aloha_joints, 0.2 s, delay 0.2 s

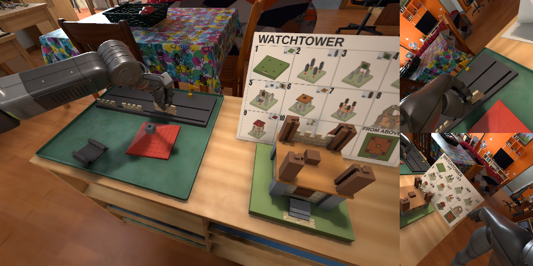R joints 150 81 -78 100 -79 103 -169, 429 -431 308, 0 0 -100, 98 22 0, 96, tips 15 -12 123, 21 106 124, 4 106 125, -13 107 122, -28 104 102. L joints 119 48 -96 92 73 -61 36, 669 229 69, 2 6 -100, -97 23 0, 1, tips 15 -39 124, 24 -54 125, 6 -55 125, -10 -42 56, -22 -42 51. Torso joints 89. Base. Camera 249 16 423, 65 16 -74, 17 -98 -6
[2.075, 0.835, -1.680, 1.613, 1.268, -1.067, 0.624, 0.01, 0.015, -0.039, 0.124, 0.024, -0.054, 0.125, 0.006, -0.055, 0.125, -0.010, -0.042, 0.056, -0.022, -0.042, 0.051, 2.612, 1.422, -1.355, 1.746, -1.380, 1.805, -2.954, 1.00, 0.015, -0.012, 0.123, 0.021, 0.106, 0.124, 0.004, 0.106, 0.125, -0.013, 0.107, 0.122, -0.028, 0.104, 0.102, 0.089, 0.000, 0.000, 0.000]

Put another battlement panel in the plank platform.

[2.130, 0.752, -1.615, 1.705, 1.420, -1.093, 0.483, 0.00, 0.017, -0.056, 0.117, 0.021, -0.045, 0.121, 0.006, -0.046, 0.121, -0.011, -0.043, 0.055, -0.022, -0.042, 0.051, 2.614, 1.421, -1.354, 1.744, -1.380, 1.807, -2.954, 1.00, 0.015, -0.012, 0.123, 0.021, 0.106, 0.124, 0.004, 0.106, 0.125, -0.013, 0.107, 0.122, -0.028, 0.104, 0.102, 0.088, 0.000, 0.000, 0.000]
